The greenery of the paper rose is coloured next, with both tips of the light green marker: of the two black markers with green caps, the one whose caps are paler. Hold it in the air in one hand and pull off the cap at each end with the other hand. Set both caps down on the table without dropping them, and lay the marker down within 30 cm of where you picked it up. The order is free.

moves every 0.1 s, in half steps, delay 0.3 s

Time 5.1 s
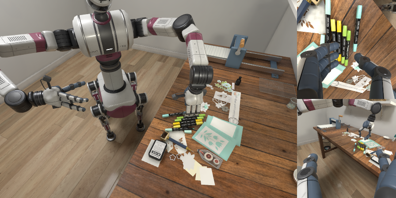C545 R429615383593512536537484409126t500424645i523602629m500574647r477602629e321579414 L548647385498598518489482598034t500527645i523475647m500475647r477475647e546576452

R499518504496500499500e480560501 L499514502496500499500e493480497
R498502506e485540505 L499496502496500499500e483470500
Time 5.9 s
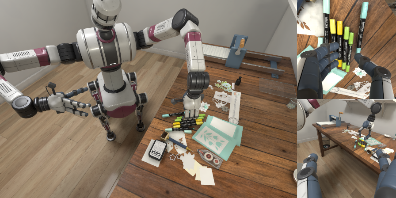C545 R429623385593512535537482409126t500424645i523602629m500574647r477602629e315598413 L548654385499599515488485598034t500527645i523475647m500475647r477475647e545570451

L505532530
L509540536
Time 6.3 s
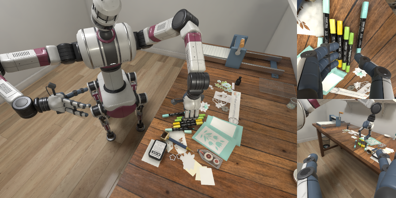C545 R429623384593512535537482409126t500424645i523602629m500574647r477602629e315598413 L548655386499599516488484598034t500527645i523475647m500475647r477475647e546570451

L503534510
L500528500
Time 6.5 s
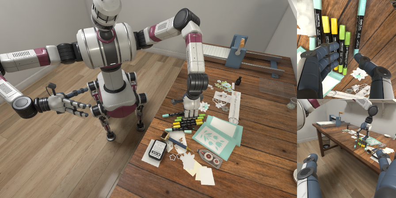C545 R429623384593512535537482409126t500424645i523602629m500574647r477602629e315598413 L549659390499599516488484598034t500527645i523475647m500475647r477475647e548570453

L501518498
L500514500
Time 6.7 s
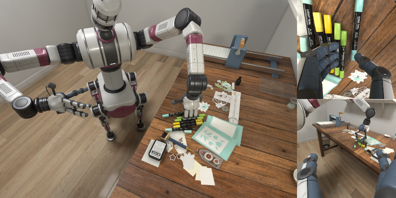C545 R429623384593512535537482409126t500424645i523602629m500574647r477602629e315598413 L550663393498599516488484598034t500527645i523475647m500475647r477475647e549570454

Li500498501m500498501r500498501
Li500497501m500497501r500497501
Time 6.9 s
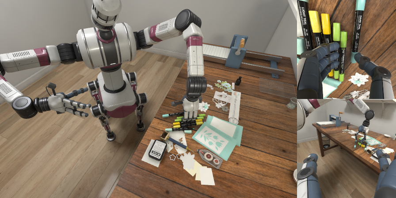C545 R429623384593512535537482409126t500424645i523602629m500574647r477602629e315598413 L550666393498599516488484598033t500527645i523476646m500476646r477476646e549571454

hold
Li500496502m500496502r500496502
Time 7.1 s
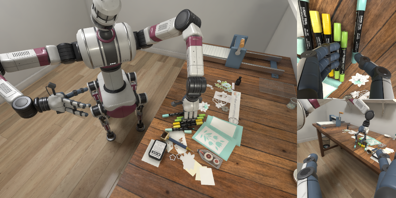C545 R429623385593512535537482409126t500424645i523602629m500574647r477602629e315598413 L550666392499599515488485598032t500527645i523477646m500477646r477477646e549571454

L495510502i500495502m500495502r500495502
L487506501
L468504498i500494502m500495502r500495502
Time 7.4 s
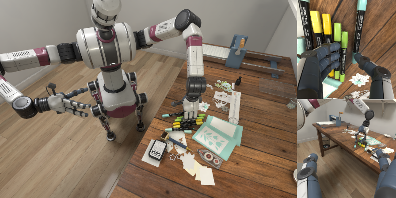C545 R429623384593512535537482409126t500424645i523602629m500574647r477602629e315598413 L550666392499599515488485598032t500527645i523477645m500477646r477477646e549571454

L447504494m500495502r500495502
L432506492
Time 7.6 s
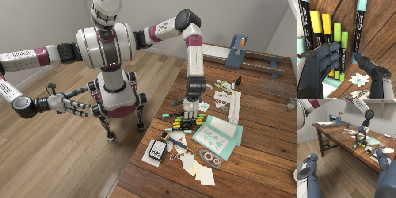C545 R429623385593512535537482409126t500424645i523602629m500574647r477602629e315598413 L550666392499599515488485598032t500527645i523477646m500477646r477477646e549571454

L426506492m500496501r500496501
L424508491501502503500e474498479
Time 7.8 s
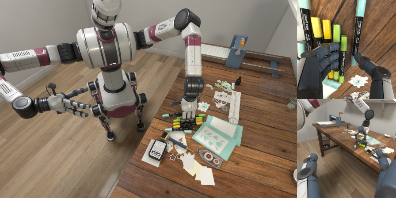C545 R429624384593513535537482409126t500424645i523602629m500574647r477602629e315598413 L546666392499599515488485598033t500527645i523475647m500475647r477475647e548570453

L424508491r500497500
L424508491
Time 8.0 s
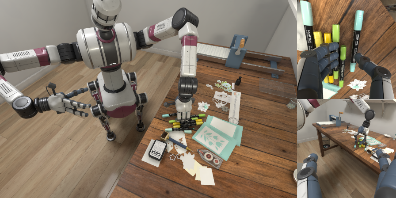C545 R429623384593512535537482409126t500424645i523602629m500574647r477602629e315598413 L540665391499599515488485598035t500527645i523474647m500474647r477474647e545569452

L422508490r500498500
L432508492m500498500
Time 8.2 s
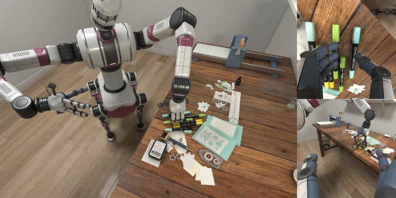C545 R429623385593513535537482409126t500424645i523602629m500574647r477602629e315598413 L532665390499599515488485598035t500527645i523474647m500474647r477474647e542568450

L450508495i500498501r500499500
L469500496r500501500
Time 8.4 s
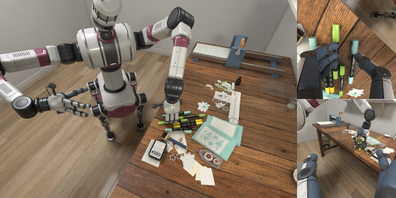C545 R429623384593513535537482409126t500424645i523602629m500574647r477602629e315599413 L525665389499599514488485598035t500527645i523474647m500474647r477473647e539567448

L486490499
L500486496497500501500m500501500
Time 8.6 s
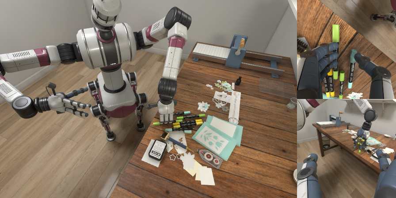C545 R429623384593512535537482409126t500424645i523602629m500574647r477602629e315599413 L519665389499599515488485598035t500527645i523474647m500474647r477473647e535566446

L513490488487500499500i500501499r500501500
L523500481482500497500i500502499m500502500r500501500
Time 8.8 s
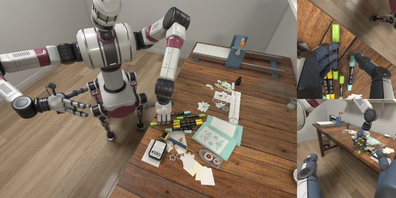C545 R429624384593512535537482409126t500424645i523602629m500574647r477602629e315599413 L516665388498599515488485598036t500527645i523473647m500473647r477473647e534566445

L526506478479500498500m500502500
L519506484484500498500
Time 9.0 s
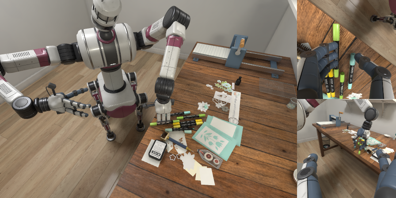C545 R429623384593512535537482409126t500424645i523602629m500574647r477602629e315599413 L517663388498599513488487598036t500527645i523472648m500473647r477474647e534565446

L509502493i500501500
hold
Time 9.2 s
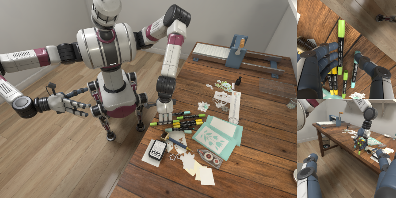C545 R429623384593512535537482409126t500424645i523602629m500574647r477602629e315599413 L519664385500600506488494599035t500527645i523474647m500474647r477474647e534564447

hold
hold
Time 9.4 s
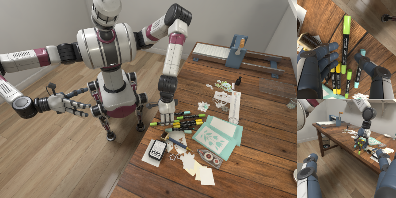C545 R429623384593512535537482409126t500424645i523602629m500574647r477602629e315599413 L521664384500600500488500599034t500527645i523474647m500475647r477474647e536563449

hold
hold
L500502500
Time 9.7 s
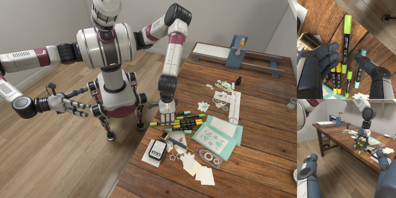C545 R429623384593512535537482409126t500424645i523602629m500574647r477602629e315599413 L521664384500600500488500599034t500527645i523475647m500475647r477475647e536563449

L500504500
hold
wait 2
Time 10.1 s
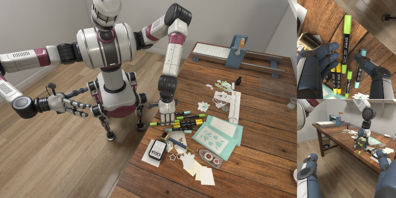C545 R429623384593512535537482409126t500424645i523602629m500574647r477602629e315599413 L521664384500600500488500599034t500527645i523475647m500475647r477475647e536563449

R509500499504504500500t500508500m500492500 L499512497t500495500i500506500m500506500r500505500e507512494
R519500501508510501500t500512500m500488500 L498524495
R530502501513516505500t500511500m500489500e499506502 L500528496t500495500i500506500r500505500
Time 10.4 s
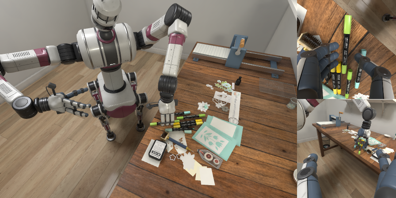C545 R429623384593512535537482409126t500424645i523602629m500574647r477602629e315599413 L521664384500600500488500599034t500527645i523475647m500475647r477475647e535563449

R536500501515520506500t500509499m500490499e501512498 L499520497t500495500i500506500m500506500r500506500
R540498503517522505500t500508499m500489499e498510499 L500510500t500495500i500506500m500506500r500505500
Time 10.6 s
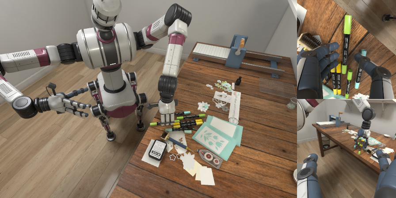C545 R429623384593512534536483408126t500426645i523602629m500572647r477602629e315598413 L521665383500600500488500599033t500526645i523476647m500476647r477475647e536564448

R542500502517522505500t500507500m500489500e505510493 Lt500495500i500506500m500506500r500506500
R542500502517522505500t500506500m500488500 L501502498t500495500i500506500m500506500r500506500
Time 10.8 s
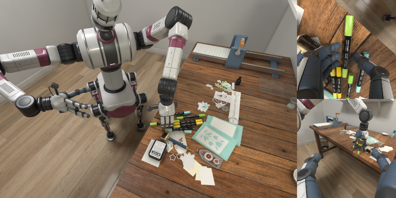C545 R433623384595512530532488406111t500434646i523602629m500563647r477602629e315599413 L521668383500600501488499599025t500523645i523480647m500480647r477479647e536566447

R540498503517522505500t500507500m500487500 Lt500495500i500506500m500506500r500506500
R540498503517522505500t500508500m500488500 Lt500495500i500506500m500506500r500506500
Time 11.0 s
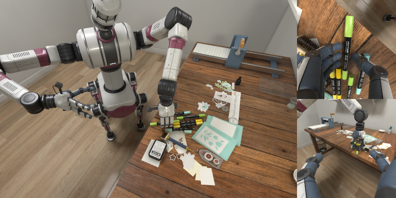C545 R437623384596512523524494403101t500438645i523602629m500557647r477602629e315600413 L521669383500600500488500599020t500520645i523483647m500483647r477482647e536566446

R542498502517522505500t500508500m500488500 Lt500501500i500506500m500501500r500506500
R542500502519522506500t500509500m500488500 Lt500493497i500505498m500505498r500504498
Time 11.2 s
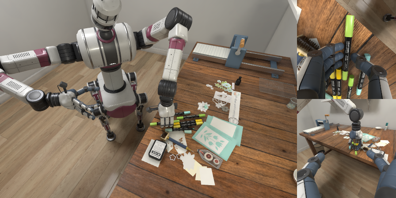C545 R441623384598513517517501401091t500442645i523602629m500551647r477602629e316600412 L521670383500600500488500599014t500518645i523486647m500486647r477485647e536566446

R542500502519522506500t500509500m500488500 L500500500t500477489i500512494m500513494r500511495
R542500502517522505500t500509500m500495500 L500488500t500464478i500518490m500520490r500517491
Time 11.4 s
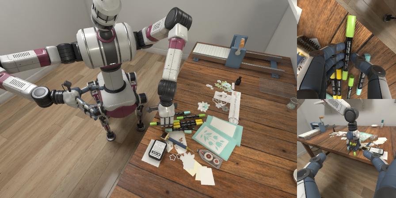C545 R446623384599514510509507401080t500445645i523602629m500543646r477602629e317599411 L521670383500600500488500599010t500516645i523489647m500488648r477488647e536566446

R542498504517522505500t500509500m500495500 L500472500499500502500t500462474i500520489m500521489r500520490
R542498504517522505500t500509500m500496500 L500458500500496504500t500463475i500521489m500522489r500521489
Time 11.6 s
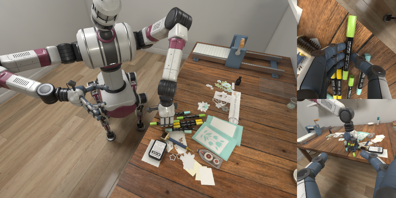C545 R450623384599515503501514401069t500450645i523602629m500537647r477602629e319598409 L521669383500600500488500599011t500517645i523490648m500489647r477489647e536566446

R542498504517522507500t500511500 L501450498503488508500t500464476i500522489
R540498501517522505500t500512500 L500454494505478515500
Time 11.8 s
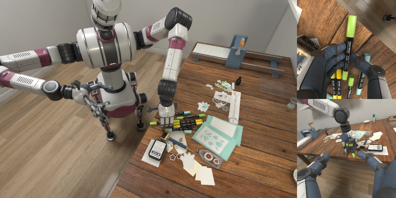C545 R455623384598517496493521402059t500454645i523602629m500531647r477602629e322597406 L521669383500600501488499599007t500515645i523490647m500490647r477489647e536566447

R542498502517522505500t500504499m500492498 L502460490507470520500
R542498502519522506500t500517496i500496503m500474491r500496503 L501468486510466523500
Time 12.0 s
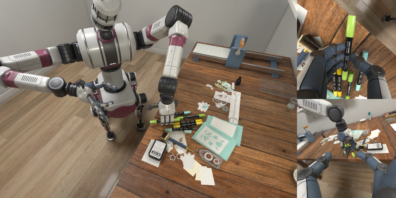C545 R459623385598519490485527405053t500459645i523602629m500529647r477602629e325598403 L521665383499600500487499599006t500514644i523490647m500490647r477489647e536564448

R542498502519522506500t500504499i500500499m500497499r500500499 L501472481509464525500
R542498502517522505500i500501499m500507502r500501499 L500476483509462525500
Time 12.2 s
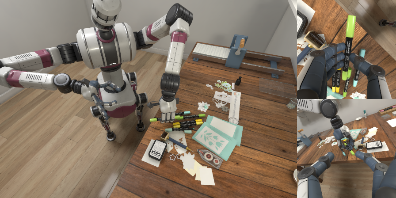C545 R463623385596522484477532408045t500465645i523602629m500527647r477602629e329597400 L521659382494600502480497598006t500514644i523490647m500490647r477489647e538564450

R544498503517522505500 L502476484509462525500
R544498503517522505500t500498501 L502478484510462528500
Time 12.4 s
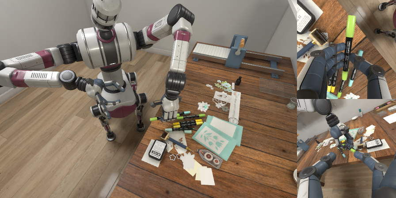C545 R468623385594526478469538413033t500469645i523602630m500520645r477602630e334597396 L521656381486599504469492595006t500514644i523490647m500490647r477489647e540565450

R543498500517522507500 L500478483510462528500
R543498500517522507500 L500476483509462525500
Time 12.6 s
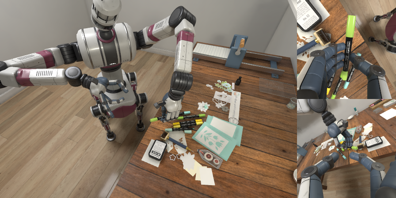C545 R472622385591529472461543418027t500473644i523601630m500518644r477601630e340595393 L521653379476597504457485589006t500514644i523490647m500490647r477489647e542567450

R542496502517522505500 L500476483509464525500
R542496502517522505500 L500476483509464525500e525522508
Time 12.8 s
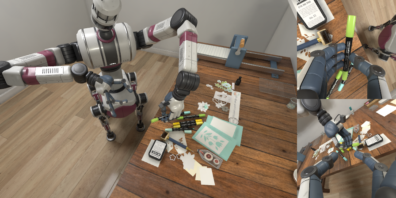C545 R477622385589533467454547425036t500472644i523603629m500525646r477603629e348593389 L521651377466594504447477582006t500514644i523490647m500490647r477489647e544569450

R544498503517522505500 L500478483509462525500e525518512
R544498503517522507500 L500478485509462525500
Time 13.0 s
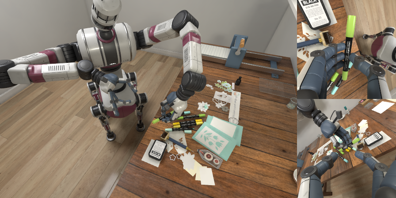C545 R481622385585537463447551432037t500471645i523603629m500526647r477603629e355590387 L520648375457590502439469573006t500514644i523490647m500490647r477489647e545571450

R543498500517522507500 L500476485509462527500
R543498500517522505500 L500476485509462527500
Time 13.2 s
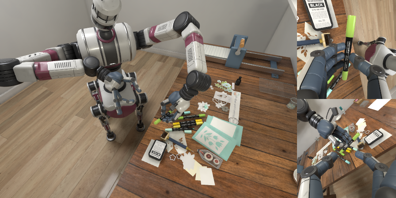C545 R485622385581541458441554440037t500471645i523603629m500526647r477603629e363587386 L520645374449586499433461563006t500514644i523490647m500490647r477489647e548573451

R543502500517520505500 L502478484509462525500
R540510497514516503500 L500476485509462525500
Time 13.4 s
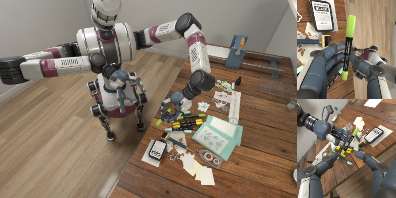C545 R490622385577546455436556448038t500471645i523603629m500526647r477603629e371584386 L520643372442581494429453552006t500514644i523490647m500490647r477489647e550575452

R538518491509512504500 L500476485509464525500
R537528489506508502500 L498478484509466525500
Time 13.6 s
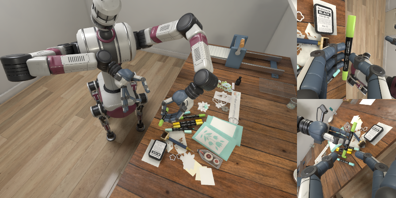C545 R495622385572550452431558457038t500471645i523603629m500526647r477603629e379582386 L520640370435575488428444540006t500514644i523490647m500490647r477489647e552575453

R536532486 L500478485509470521500
R529528488 L498480488505478515500
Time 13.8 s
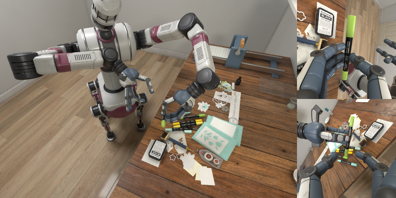C545 R499623385568554451428559465038t500471645i523603629m500526647r477603629e385581386 L520638368431570482428436528006t500514644i523490647m500490647r477489647e554576455

R519520490 L497486490501488509500t500465477i500523488
R510512496 L498492495
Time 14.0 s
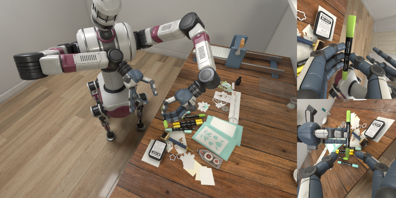C545 R503625383566556450426559469038t500471645i523603629m500526647r477603629e390582386 L520635366427564475432429517006t500514644i523490647m500490647r477489647e556576457

L501498498
L500500500500500500500
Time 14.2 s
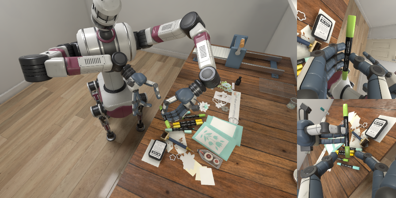C545 R506629382566556450426559469038t500471645i523603629m500526647r477603629e393584386 L519633365426561470435425509006t500514644i523490647m500490647r477489647e557575459

hold
hold
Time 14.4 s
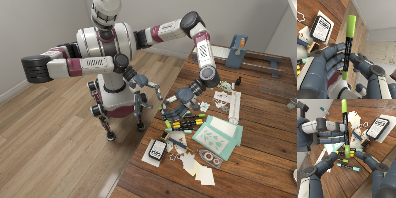C545 R507630381566556450426559469038t500471645i523603629m500526647r477603629e394585386 L519632364426559469436424508006t500514644i523490647m500490647r477489647e557576459

R509510495t500505500m500495500
R517520490498500499500
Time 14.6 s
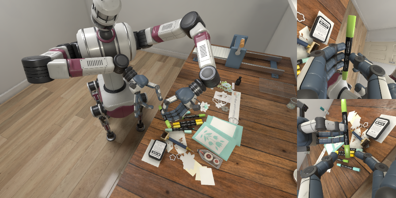C545 R507630381566556450426559469038t500471645i523603629m500526647r477603629e395585386 L519632364426559468436424508006t500514644i523490647m500490647r477489647e557576459

R522526489m500495500
R521522491498500499500t500505500m500495500
